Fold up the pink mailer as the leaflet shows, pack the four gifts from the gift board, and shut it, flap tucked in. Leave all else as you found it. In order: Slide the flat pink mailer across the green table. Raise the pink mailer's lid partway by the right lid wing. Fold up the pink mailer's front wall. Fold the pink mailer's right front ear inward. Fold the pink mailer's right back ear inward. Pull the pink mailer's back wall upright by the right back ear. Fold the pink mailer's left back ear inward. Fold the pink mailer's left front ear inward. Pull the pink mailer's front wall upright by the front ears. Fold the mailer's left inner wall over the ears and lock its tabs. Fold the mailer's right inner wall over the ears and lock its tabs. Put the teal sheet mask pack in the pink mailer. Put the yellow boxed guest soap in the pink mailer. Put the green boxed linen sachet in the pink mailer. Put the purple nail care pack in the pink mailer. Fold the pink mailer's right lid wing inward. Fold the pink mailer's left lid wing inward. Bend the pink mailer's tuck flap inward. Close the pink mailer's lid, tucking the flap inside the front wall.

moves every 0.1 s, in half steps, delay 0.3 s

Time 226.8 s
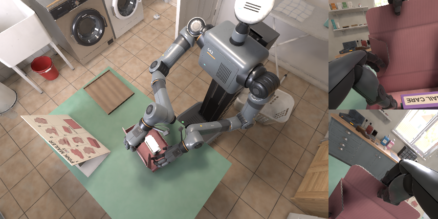C565 R462709301481597484424475440000t517540623i524553624m506553624r487553620e491702407 L491752300438578508558539572081t517502624i528404624m506405625r483405621e615743345

Rt505528487r500496498
L498502494i500501500
L496504492
hold
hold
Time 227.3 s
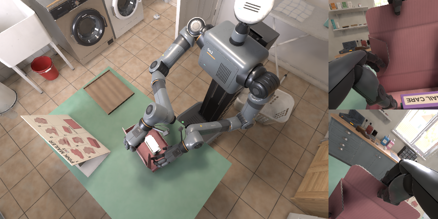C565 R462709301481597484424475440000t517540623i524553624m506553624r487553620e491702407 L491752300438578508558538571081t517502624i528405624m506405625r483405621e615743345

hold
L524500507t500505500i501494500m500495500r500495500
L550496514500502498500i501493500
L572492500502510498500i501494500
R500518500500502500500 L577488477504520496500i500497500
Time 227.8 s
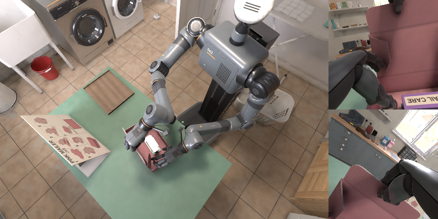C565 R462709301481597484424475440000t517540623i524553624m506553624r487553620e491702407 L491752299438578508558539571081t517502624i528405624m506405625r483405621e617743345

R502516504496508506500 L570488452508528496500i500501500
R504514510492512514500 L556490436510532494500i500502500
R506514512489510518500 L538492433510534494500i500502500
R508514514487504520500 L524496437508532494500i500501500
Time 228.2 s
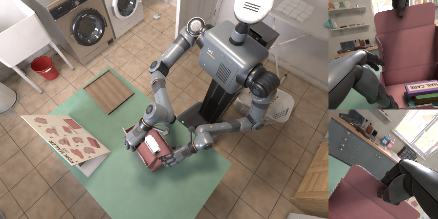C565 R463709301478596483423472442000t517540623i524553624m506553624r487553620e491703407 L509750297442579517568535564091t517507624i529398625m506400625r483400621e636735333

R508514514487502520500e495522532 L500506436508528494500
R508516514485502523500 L472522429508524494500e443434420
R506518512485502523500 L452532426506522494500e411500457
R506520510483502525500 L438540430508526496500
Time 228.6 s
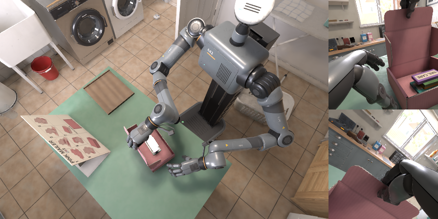C565 R465709303466591476426458448000t517540623i524553624m506553625r487554621e491708412 L515750285450580533581529550090t517507624i528400625m506400625r483400621e642708304

R504524508483502525500 L432542436506526496500
R502526506485502525500 L430542450506524496500
R500530506485502525500 L435546464504520496500
R492536500483500527500 L440546498502512496500
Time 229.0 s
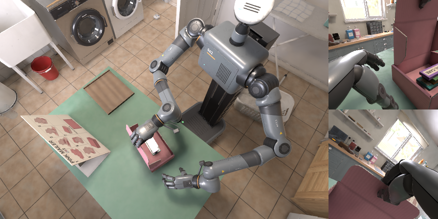C565 R467710305450579465435439455000t517540623i524554624m506554625r487555621e491712418 L505758271461579547590524535090t517507624i528400625m506400625r483400621e618711298

R482542493479500529500t506526488i499483492m500487493 L447546532500504496500
R478548491479502529500t504528486i499484493m500489495r500496498 L460540547498500498500
R476550487479500531500e502500496 L474532551
R469552481479500531500e503494482 L490524548
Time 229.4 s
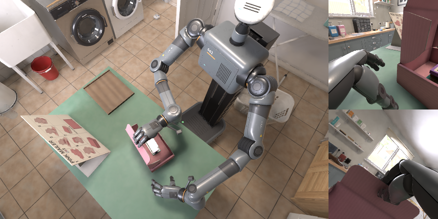C565 R467712305436563455449422464000t517541623i524555624m506554625r487555621e491715422 L492767269469578554595521523090t517507624i528400625m506400625r483400621e595713299

R461554477479500529500e513492468 L499516540
R457556471485500523500 L503508524
R453558468490500514500
R453560468
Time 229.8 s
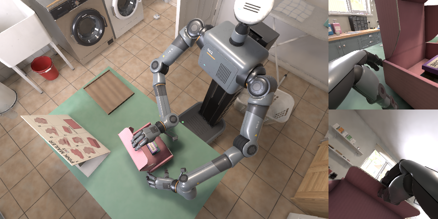C565 R461720301424539448468408478000t516541623i524554624m506554625r487555620e493714418 L487772279469579553595521524091t517507624i529400624m506400625r483400621e598717302

R461556473
R486522494 L498502500i500502501
R517486517500500500500
R539466533498500502500
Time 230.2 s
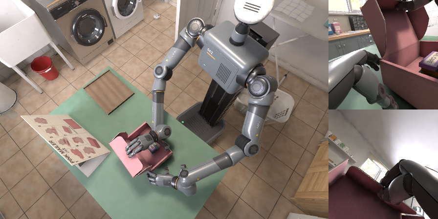C565 R452730294421527445478404484000t516540623i524554624m506555625r487555621e500712406 L487773281469579553595521524091t517507624i529399624m506400625r483400621e599717302

R549462538498500502500
R555464538498500502500
R557472538498500502500
R559482540498502502500e491512534 Li500499500
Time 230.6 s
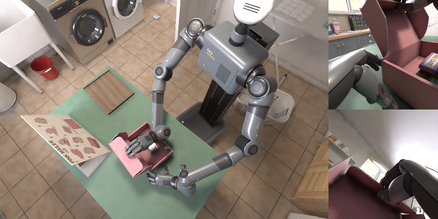C565 R456726298421526445479403485000t516540623i524554624m506554625r487555620e495714414 L487773281469579554595521524090t517507624i528401625m506400625r483400621e599717302

R561490542498502502500t506529485i499486493r500498499
R561496540498500502500
R555498536498500502500
R535500523
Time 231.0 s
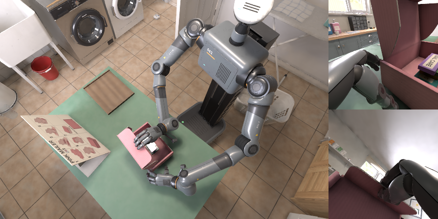C565 R468721307420524445480403486000t516540623i524553624m506554625r487555620e493717423 L487773281469579554595521524090t517507624i528400625m506400625r483400621e599717302

R512500508
hold
hold
hold
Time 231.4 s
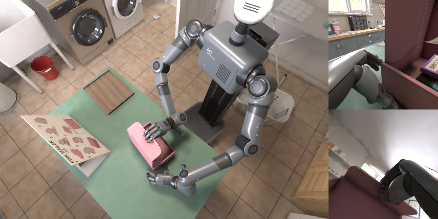C565 R478720313420523444481403487000t516540623i524553624m506554625r487555620e494719426 L487773281469579553595521524091t517507624i528400625m506400625r483400621e599717302

hold
L502498502
L502498504
hold
Ri499487494m500489494
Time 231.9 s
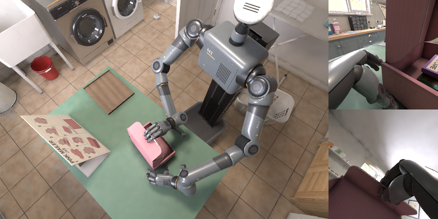C565 R478720313420523444481403487000t516540623i524553624m506554625r487555620e494719426 L487773281469579553595521524091t517507624i528400625m506400625r483400621e599717302

hold
Rt505527488i499488495m500490495r500498500
R502500502t502513495i500495498m500495498r500499500
R504500502t500499500i500501500m500500501r500500499
R504500502m500501500r500501500
R504500502t500499500i500502500m500502500r500502500
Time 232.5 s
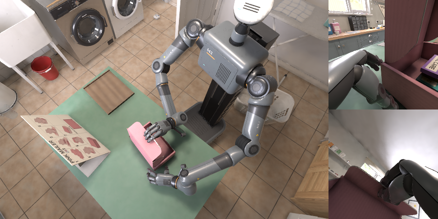C565 R478720313420523444481403487000t516540623i524554624m506554625r487555621e494719426 L487773282469579553595521524091t517507624i528400625m506400625r483400621e600717302

R516494511504500494500t500499499i500502500m500502499r500503500
R535486525511500484500t500497500i500504500m500504500r500504500
R539476525515500475500t501490500i501510500m500511499r499509500e503510520
R535468515519502473500t501485500i501515500m500514499r499512500e504506506
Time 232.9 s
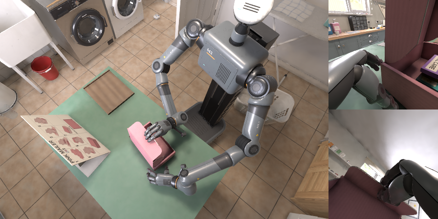C565 R480720314420525445480403486002t516538623i524556624m506557626r487557621e494720427 L487773281469579553595521524091t517507624i528400625m506400625r483400621e600717302

R522464501521502471500t501482500i502519501m500515499r499515500
R512464492521500469500t500482500i502519501m500517500r498517501
R501464484519500471500t500482500i502519500m500516500r498520501
R495462478519500471500t500487500i501511500m500513500r499513500
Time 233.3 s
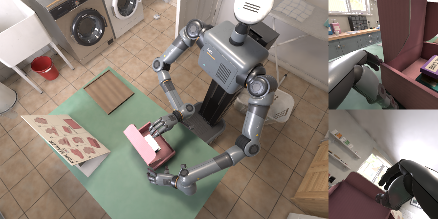C565 R487715317427547450461412473030t517524623i526571624m506570624r485570620e495722429 L488773282469579553595521524091t517507624i528400625m506400625r483400621e600717302

R485464470521500471500i500505500e504484452
R473468463521500471500e502474446
R456474451519500471500e494460444
R444482442519500469500e474434445
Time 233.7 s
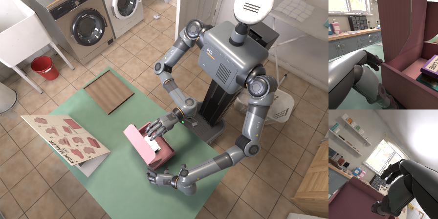C565 R486708313441569459443428460065t517507623i527588625m506587625r484588621e497721421 L487773282469579553595521524091t517507624i528400625m506400625r483400621e600717302

R432494442519500471500e464420451
R426506446517500473500e475430461
R435514456513500478500e483440469
R449516468509500484500e489454476
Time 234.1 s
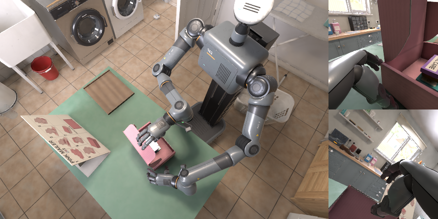C565 R476705301458586471430449451066t517506623i527588625m506588624r484588621e493708410 L488773281469579553595521524091t517507624i528400625m506400625r483400621e600717302

R467510481506500492500
R486506492
hold
R496502502
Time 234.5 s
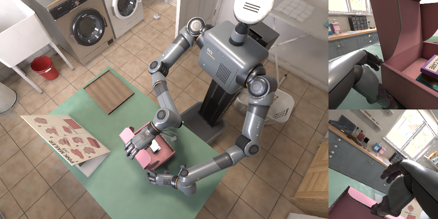C565 R465707294469593479424463447066t517506623i527588625m506588624r484588621e491698404 L488773282469579553595521524091t517507624i528400625m506400625r483400621e599717302

Rt499500501
hold
R498488500
R496470498
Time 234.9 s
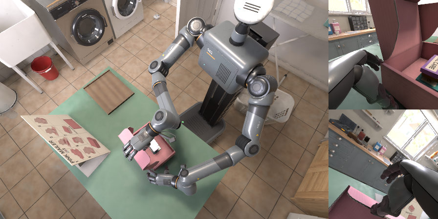C565 R465707294469593478424462447066t517505623i527588625m506588624r484588621e491698404 L488773282469579553595521524091t517507624i528400625m506400625r483400621e599717302

R490466492500500500500
R481476485t500500499
R484486487
hold
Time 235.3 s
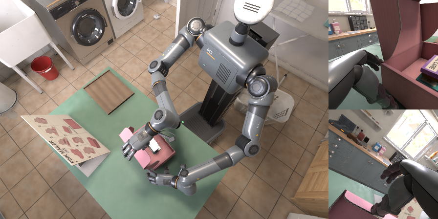C565 R463702293469593478424463447066t516505624i527588625m506588624r484588621e491696403 L487773282469579553595521524091t517507624i528400625m506400625r483400621e599717302

hold
hold
hold
R498528496502494498500
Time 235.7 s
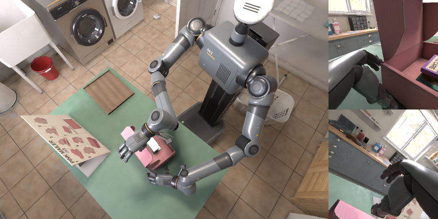C565 R461701291469593479424463447066t516505623i527588625m506588624r484588621e491694401 L487773281469579553595521524091t517507624i528400625m506400625r483400621e599717302

R500552494504488496500
R516552509502490496500
R537538527e493532530
R549528540500498498500
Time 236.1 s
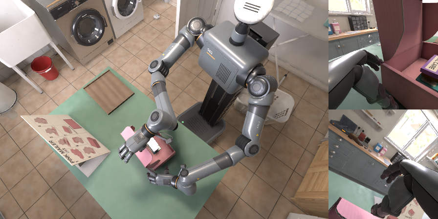C565 R462707291472593479426464443066t516505623i527588625m506588624r484588621e491696402 L488773282469579553595521524091t517507624i528400625m506400625r483400621e599717302

R553524544
R551528542
R549534540
R547540538t500499501
